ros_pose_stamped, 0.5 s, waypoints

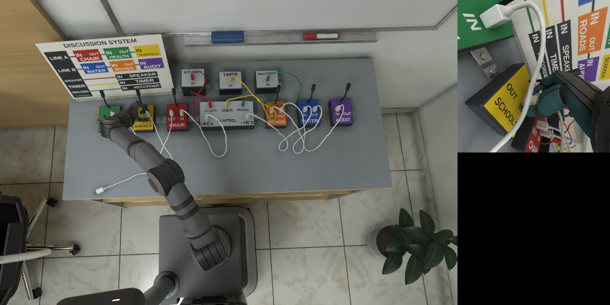R 573 246 50, 0 -48 -88, 100 -2 0, 14, tips 13 20 105, 13 58 105, 5 36 61. Base. Camera 116 -43 1280, 23 -2 -97, -4 -100 2
pose: {position: {x: 0.5729, y: 0.2465, z: 0.0496}, orientation: {x: 0.691, y: 0.679, z: -0.175, w: 0.176}}
gripper: {position: 0.0144}
thumb: {thumb_x: 0.0130, thumb_y: 0.0200, thumb_z: 0.1048}
index: {index_x: 0.0128, index_y: 0.0579, index_z: 0.1052}
middle: {middle_x: 0.0055, middle_y: 0.0361, middle_z: 0.0611}
base: {forward: 0.0000, left: 0.0000, turn_left: 0.000}

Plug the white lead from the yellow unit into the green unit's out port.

pose: {position: {x: 0.5529, y: 0.2746, z: 0.1145}, orientation: {x: 0.703, y: 0.662, z: -0.062, w: 0.253}}
gripper: {position: 0.0148}
thumb: {thumb_x: 0.0131, thumb_y: 0.0202, thumb_z: 0.1049}
index: {index_x: 0.0127, index_y: 0.0591, index_z: 0.1053}
middle: {middle_x: 0.0048, middle_y: 0.0365, middle_z: 0.0620}
